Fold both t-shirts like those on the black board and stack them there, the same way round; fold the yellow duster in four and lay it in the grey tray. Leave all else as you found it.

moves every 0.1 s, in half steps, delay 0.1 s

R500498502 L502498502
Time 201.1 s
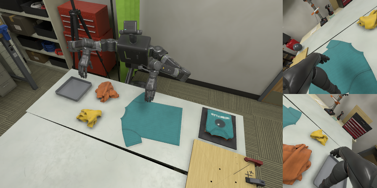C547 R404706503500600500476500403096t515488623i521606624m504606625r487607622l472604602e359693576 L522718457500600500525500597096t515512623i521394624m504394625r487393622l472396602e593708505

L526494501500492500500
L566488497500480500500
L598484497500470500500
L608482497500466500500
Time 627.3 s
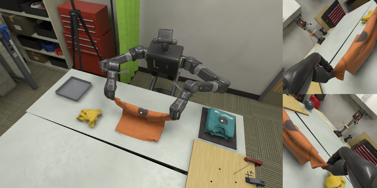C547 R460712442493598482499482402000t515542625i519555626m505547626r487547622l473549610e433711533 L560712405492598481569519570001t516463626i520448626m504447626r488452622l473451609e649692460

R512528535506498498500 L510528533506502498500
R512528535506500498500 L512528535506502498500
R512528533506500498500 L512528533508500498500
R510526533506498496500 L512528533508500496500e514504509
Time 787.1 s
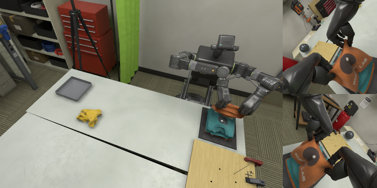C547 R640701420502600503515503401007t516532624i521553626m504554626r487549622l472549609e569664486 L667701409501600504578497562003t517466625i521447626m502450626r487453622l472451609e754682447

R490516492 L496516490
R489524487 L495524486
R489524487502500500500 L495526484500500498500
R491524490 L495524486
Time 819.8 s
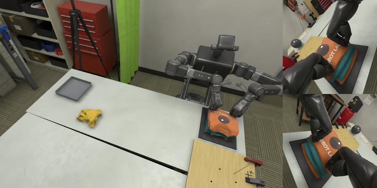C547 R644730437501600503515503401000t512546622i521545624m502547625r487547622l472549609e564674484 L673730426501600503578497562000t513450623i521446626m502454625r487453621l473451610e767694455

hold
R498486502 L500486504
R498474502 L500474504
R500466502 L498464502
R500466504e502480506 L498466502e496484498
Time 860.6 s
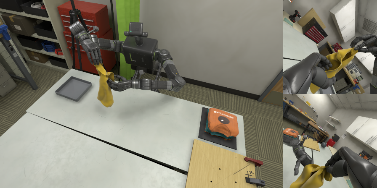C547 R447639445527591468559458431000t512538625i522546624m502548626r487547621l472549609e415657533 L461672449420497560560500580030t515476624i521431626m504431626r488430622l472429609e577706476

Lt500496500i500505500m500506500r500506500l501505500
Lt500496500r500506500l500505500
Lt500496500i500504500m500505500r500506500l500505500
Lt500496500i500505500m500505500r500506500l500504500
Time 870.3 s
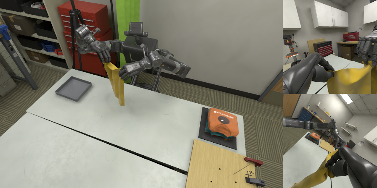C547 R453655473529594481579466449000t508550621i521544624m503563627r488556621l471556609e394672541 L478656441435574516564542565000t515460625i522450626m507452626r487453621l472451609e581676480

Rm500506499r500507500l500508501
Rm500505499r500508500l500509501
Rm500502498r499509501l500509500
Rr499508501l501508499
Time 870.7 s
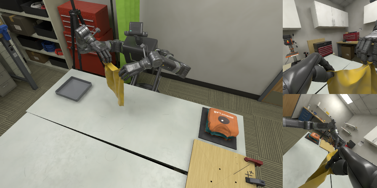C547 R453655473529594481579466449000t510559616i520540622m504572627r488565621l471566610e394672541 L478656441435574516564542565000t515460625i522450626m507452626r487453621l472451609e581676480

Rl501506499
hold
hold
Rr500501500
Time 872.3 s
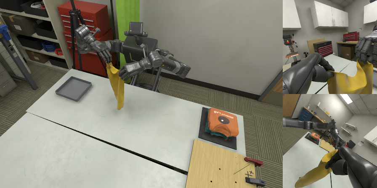C547 R453655473529594481579466449000t510560616i520540622m504572625r487572622l472574609e394672541 L478656441435574516564542565000t515460625i522450626m507452626r487453621l472451609e581676480

hold
hold
hold
hold
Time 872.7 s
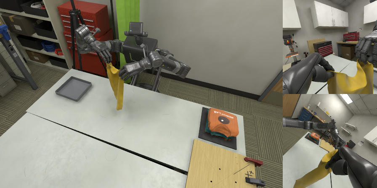C547 R453655473529594481579466449000t510560616i520540622m504572625r487572622l472574609e394672541 L478656441435574516564542565000t515460625i522450626m507452626r487453621l472451609e581676480

hold
hold
hold
hold
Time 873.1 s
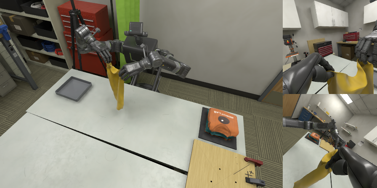C547 R453655473529594481579466449000t510560616i520540622m504572625r487572622l472574609e394672541 L478656441435574516564542565000t515460625i522450626m507452626r487453621l472451609e581676480

hold
hold
hold
hold
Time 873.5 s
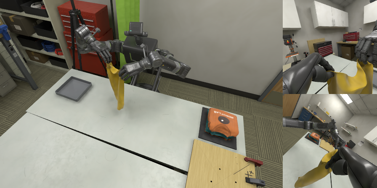C547 R453655473529594481579466449000t510560616i520540622m504572625r487572622l472574609e394672541 L478656441435574516564542565000t515460625i522450626m507452626r487453621l472451609e581676480

hold
hold
hold
hold
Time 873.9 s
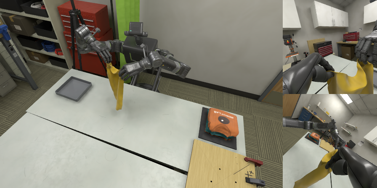C547 R453655473529594481579466449000t510560616i520540622m504572625r487572622l472574609e394672541 L478656441435574516564542565000t515460625i522450626m507452626r487453621l472451609e581676480

hold
hold
hold
hold
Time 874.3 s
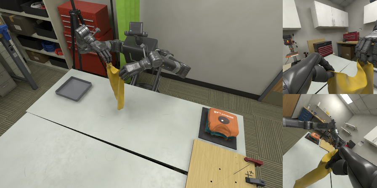C547 R453655473529594481579466449000t510560616i520540622m504572625r487572622l472574609e394672541 L478656441435574516564542565000t515460625i522450626m507452626r487453621l472451609e581676480

hold
hold
hold
hold
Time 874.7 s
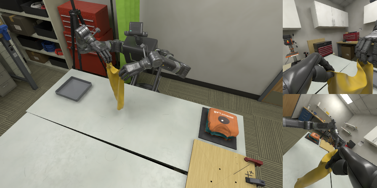C547 R453655473529594481579466449000t510560616i520540622m504572625r487572622l472574609e394672541 L478656441435574516564542565000t515460625i522450626m507452626r487453621l472451609e581676480

hold
hold
hold
hold
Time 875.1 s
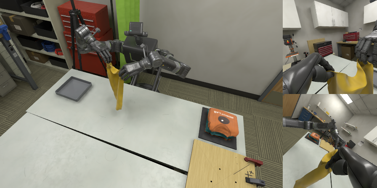C547 R453655473529594481579466449000t510560616i520540622m504572625r487572622l472574609e394672541 L478656441435574516564542565000t515460625i522450626m507452626r487453621l472451609e581676480

hold
hold
hold
hold
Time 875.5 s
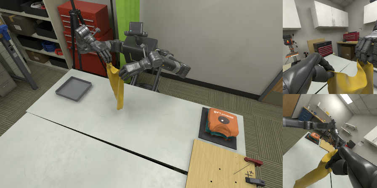C547 R453655473529594481579466449000t510560616i520540622m504572625r487572622l472574609e394672541 L478656441435574516564542565000t515460625i522450626m507452626r487453621l472451609e581676480

hold
hold
hold
R502498502
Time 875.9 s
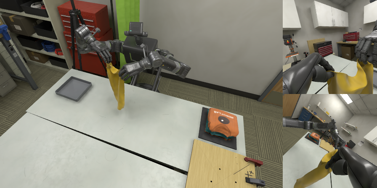C547 R453655473529594481579466449000t510560616i520540622m504572625r487572622l472574609e394672541 L478656441435574516564542565000t515460625i522450626m507452626r487453621l472451609e581676480

R514502507502498502500 L506500500496502498500
R525504511502496502500 L512504499494504496500
R535506516502494504500 L518506497492506496500
R535506516502494502500 L518506497492506496500
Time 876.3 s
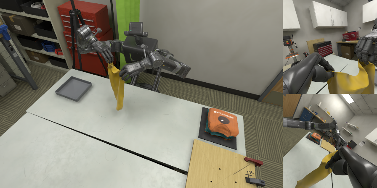C547 R456656475528594483580467450000t510560616i520540622m504572625r487572622l472574609e395672541 L479657440437576515565543562000t515460625i522450626m507452626r487453621l472451609e581676480

R535508516504494502500 L518504497492506496500
R533508516504496502500e508496492 L516504497492506494500
R535506516502496504500e510492493 L516504497492506494500
R535506516502496502500e508492494 L516506499492506494500
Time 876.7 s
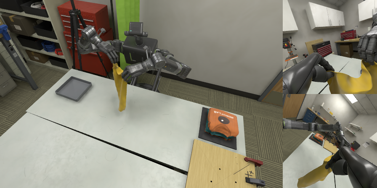C547 R463658477527595486583470452000t510560616i520540622m504572625r487572622l472574609e396671539 L483659439440579513569543557000t515460625i522450626m507452626r487453621l472451609e582677480

R535506516502494502500 L516504499492504496500
R533508516504494502500 L516506499492504496500
R533506516502494502500 L516504497492506496500
R533506516502496502500 L516506497492506494500
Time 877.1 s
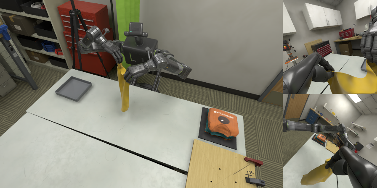C547 R470659480526596489585472455000t510560616i520540622m504572625r487572622l472574609e398670538 L486660438443581511573544553000t515460625i522450626m507452626r487453621l472451609e583678480

R533506516502496504500 L516504497492506494500
R533506514504496504500 L516504499492506494500
R535508516504494504500 L516504499492506496500
R535508516502494502500 L516506499492504496500
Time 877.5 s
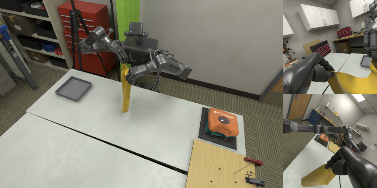C547 R477661482524597491587475457000t510560616i520540622m504572625r487572622l472574609e400669536 L489662437446584509576544548000t515460625i522450626m507452626r487453621l472451609e583679480

R533508516502494502500 L516506497492504494500
R533506516502496502500 L516504497492506494500
R533506516504496502500 L514504499492506494500
R533506516502496502500 L514506499492506496500e502498500
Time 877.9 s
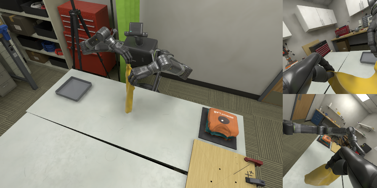C547 R484663485522597494589477460000t510560616i520540622m504572625r487572622l472574609e403669534 L493663435450586507579543543000t515460625i522450626m507452626r487453621l472451609e584680480

R533508516502494502500 L516506499492506494500e506498504
R533508516502494504500 L516504497492506494500
R533508516504494504500 L514504499492506494500
R533508516 L514506497492504496500
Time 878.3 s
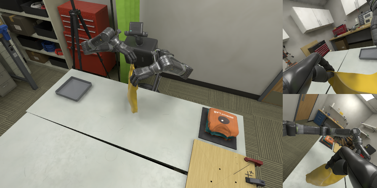C547 R490665487520598496591480463000t510560616i520540622m504572625r487572622l472574609e406668532 L496665434453588504583542537000t515460625i522450626m507451626r487453621l472451609e585679481

R533506516502496502500 L516506499492504496500
R533506516502494502500 L516506499492506494500
R533506516502494502500 L516504499492506494500
R529506513502496502500 L512504499494506496500
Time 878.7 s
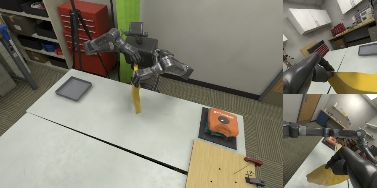C547 R497666490518598499592482465000t510560616i520540622m504572625r487572622l472574609e410667530 L500667433456590501585541532000t515460625i522450626m507451626r487453621l472451609e586680481

R519504511502498502500 L508502500
L502500502498502498500
hold
L498496504
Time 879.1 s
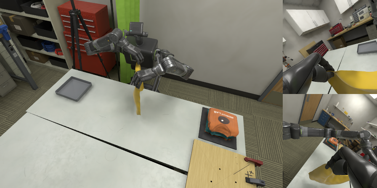C547 R501667491517599500593484466000t510560616i520540622m504572625r487572622l472574609e413667528 L501668432458591500587540530000t515460625i522450626m507451626r487453621l472451609e587680481

hold
hold
hold
hold
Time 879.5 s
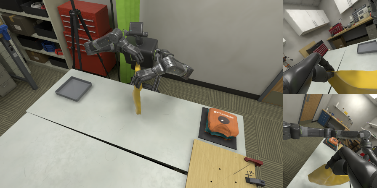C547 R501667491517599500593484466000t510560616i520540622m504572625r487572622l472574609e413667528 L501667433458591500587540529000t515460625i522450626m507451626r487453621l472451609e586680481

hold
hold
hold
hold
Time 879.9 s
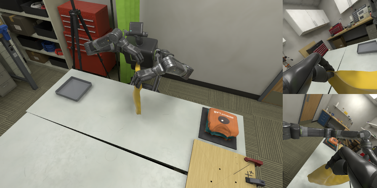C547 R501667491517599500593484466000t510560616i520540622m504572625r487572622l472574609e413667528 L501667433458591500587540529000t515460625i522450626m507451626r487453621l472451609e587680481

hold
hold
hold
hold
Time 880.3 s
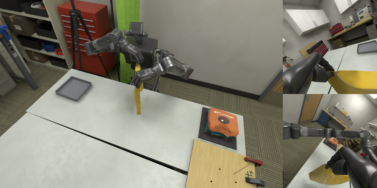C547 R501667491517599500593484466000t510560616i520540622m504572625r487572622l472574609e413667528 L501667433458591500587540529000t515460625i522450626m507451626r487453621l472451609e587680481

hold
hold
hold
hold
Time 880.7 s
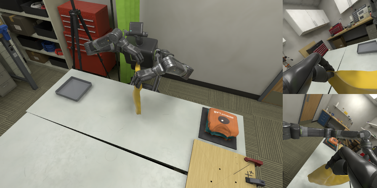C547 R501667491517599500593484466000t510560616i520540622m504572625r487572622l472574609e413667528 L501667433458591500587540529000t515460625i522450626m507451626r487453621l472451609e587680481

hold
hold
hold
hold
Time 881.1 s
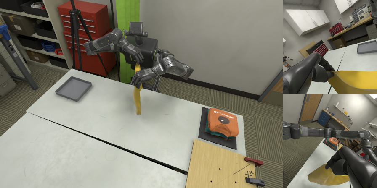C547 R501667491517599500593484466000t510560616i520540622m504572625r487572622l472574609e413667528 L501667433458591500587540529000t515460625i522450626m507451626r487453621l472451609e586680481

hold
hold
hold
R498504508e496500502 L500502500
R496510510e490502506 L500508498
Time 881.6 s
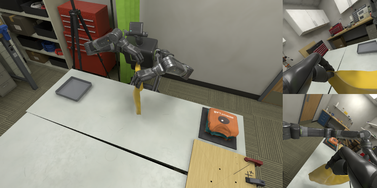C547 R501667491517599500593484466000t510560616i520540622m504572625r487572622l472574609e413667528 L501667433458591500587540529000t515460625i522450626m507451626r487453621l472451609e586680481

R493514514500500502500 L500512496500500498500
R493514512 L500512496500500496500
R495512514 L500510496
R495512514500500502500 L500512498
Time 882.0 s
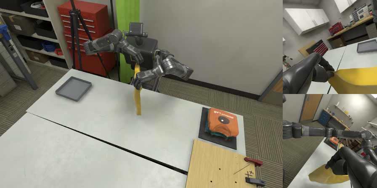C547 R500670493516599500593485466000t510560616i520540622m504572625r487572622l472574609e411667530 L501670431459591500587539530000t515460625i522450626m507451626r487453621l472451609e586681481

R495514514 L500514498498500498500
R495514512 L502512498498500496500
R495514512 L502512496
R493514512500500502500 L500512496500500496500
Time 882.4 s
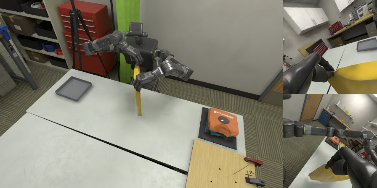C547 R499673495515599500593486466000t510560616i520540622m504572625r487572622l472574609e409668530 L502673430461592499588538529000t515460625i522450626m507451626r487453621l472451609e587682481

R493514514 L500512496
R495514514500500502500 L500512498
L500506500500500498500
L500500502
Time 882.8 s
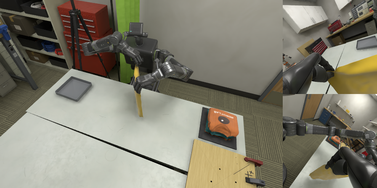C547 R498676497514599500593487466000t510560616i520540622m504572625r487572622l472574609e407670531 L502676429462593500588536530000t515460625i522450626m507451626r487453621l472451609e587683480

hold
R498498504
hold
hold
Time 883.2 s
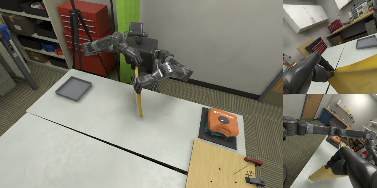C547 R498677497514599500593487466000t510560616i520540622m504572625r487572622l472574609e407670531 L503676429463593500589536530000t515460625i522450626m507451626r487453621l472451609e586683480

hold
hold
hold
hold
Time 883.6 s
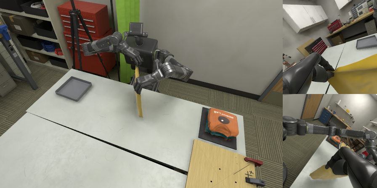C547 R498677497514599500593487466000t510560616i520540622m504572625r487572622l472574609e407670531 L503676429463593500589536530000t515460625i522450626m507451626r487453621l472451609e586683480

hold
hold
hold
hold
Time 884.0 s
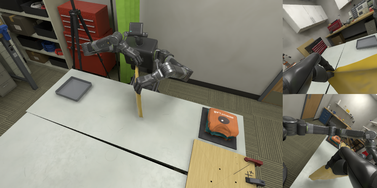C547 R498677497514599500593487466000t510560616i520540622m504572625r487572622l472574609e407670531 L503676429463593500589536530000t515460625i522450626m507451626r487453621l472451609e586683480

hold
hold
hold
hold
hold
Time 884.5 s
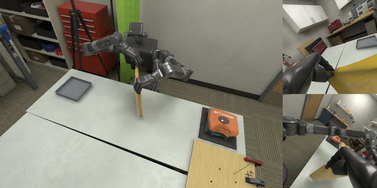C547 R498677497514599500593487466000t510560616i520540622m504572625r487572622l472574609e407670531 L503676429463593500589536530000t515460625i522450626m507451626r487453621l472451609e586683480

hold
R490504502 L490504502e496496500
R482512501 L482512503500500498500
R478516503 L476516503500500496500
R478518503 L476518503
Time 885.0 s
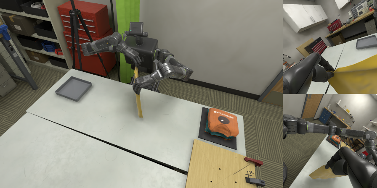C547 R496678497514599500593487466000t510560616i520540622m504572625r487572622l472574609e405671532 L501678429463593500589535530000t515460625i522450626m507451626r487453621l472451609e586683480

R478516501 L478516501500500496500
R476516501 L478516503
R474516503 L474514503498500496500
R470516503500500498500 L468516502498500494500
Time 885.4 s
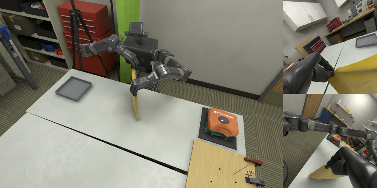C547 R492682497514599500593487466000t510560616i520540622m504572625r487572622l472574609e402674533 L496681429466594500590533530000t515460625i522450626m507451626r487453621l472451609e584684479

R468516502 L466514502
R466516502500500498500 L466514502500500494500
R466516502500500498500 L468514502
R468516502 L468514502500500494500
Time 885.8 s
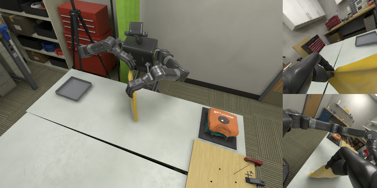C547 R486686497515599500593486466000t510560616i520540622m504572625r487572622l472574609e397679535 L490685429469595500591529530000t515460625i522450626m507451626r487453621l472451609e580684478

R468516502500500498500 L466516502
R468516502500498498500 L466516502498500494500
R468516502500500496500e475520521 L468516502
R468518502 L468516502498500496500e472494493
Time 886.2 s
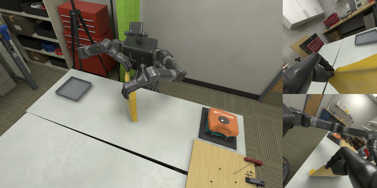C547 R480689497517599501593484467000t510560616i520540622m504572625r487572622l472574609e392683539 L484689429473596500592526529000t515460625i522450626m507451626r487453621l472451609e575684477

R468518502 L470516501500500496500
R470518501 L470516503500500496500
R470518501500500498500 L470518503500498496500
R470520501 L468520502500498496500
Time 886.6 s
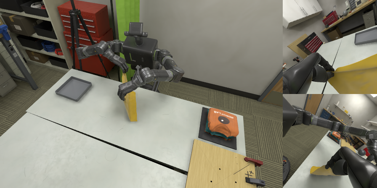C547 R473693497518598501593483466000t510560616i520540622m504572625r487572622l472574609e388687543 L478692429475597500593524529000t515460625i522450626m507451626r487453621l472451609e570683476

R470520503500500498500 L468516500498500496500
R470518503498500498500 L470518503498500496500
R470518503 L470518503498500496500
R470518501500500498500 L470518503500500496500
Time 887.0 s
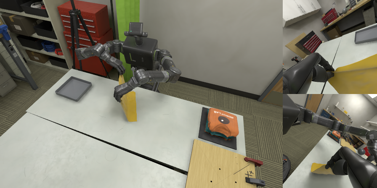C547 R467697497520598500592481466000t510560616i520540622m504572625r487572622l472574609e385691547 L472696429478598499593521530000t515460625i522450626m507451626r487453621l472451609e565684475

R470520501 L470518501500500496500
R472520501500500496500 L472520501500500496500
R474520503 L472520503500500496500
R472522503500500496500 L474520503500500496500
